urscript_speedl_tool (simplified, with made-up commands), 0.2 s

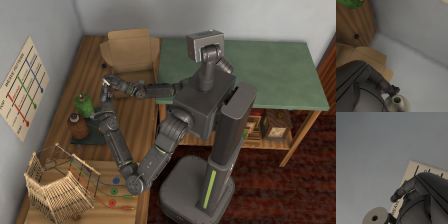R -289 1035 982, -39 -60 -70, -72 -28 63, 35, tips 13 6 105, 13 72 106, 5 36 63, -8 33 56, -18 32 50. L -305 1023 952, 10 -76 65, 38 -57 -73, 15, tips 13 -20 105, 12 -59 106, 6 -37 54, -9 -36 49, -19 -34 44. Base. Camera 1358, 0 79 61, 100 0 0

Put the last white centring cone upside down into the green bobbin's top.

right: speedl(in_tool([0.006, 0.002, 0.052, 0.01, -0.02, 0.00]), a=5)
right: rq_move(143)
right: set_thumb([0.000, 0.006, 0.000])
right: set_index([0.000, 0.000, 0.000])
right: set_middle([0.000, 0.000, 0.000])
right: set_ring([0.000, 0.000, 0.000])
right: set_little([0.000, 0.000, 0.000])
left: speedl(in_tool([0.000, 0.000, 0.000, 0.00, 0.00, 0.00]), a=5)
left: rq_move(253)
left: set_thumb([0.000, 0.000, 0.000])
left: set_index([0.000, 0.000, 0.000])
left: set_middle([0.000, 0.000, 0.000])
left: set_ring([0.000, 0.000, 0.000])
left: set_little([0.000, 0.000, 0.000])
set_base([0.000, 0.000, 0.00])
